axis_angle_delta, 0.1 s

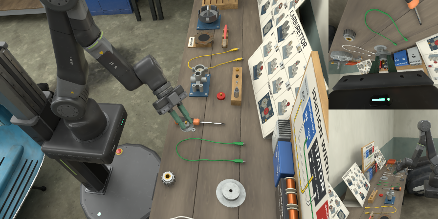R 476 -21 974, 55 -47 -69, 63 77 -3, 21. Base. Camera 635 -521 1732, -25 57 -78, 97 19 -18

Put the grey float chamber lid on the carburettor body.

position: 0.1 6.1 0.5; rotation: 0.01 0.04 1.00 7.2; gripper: 0.0
base: 0.0 0.0 0.0
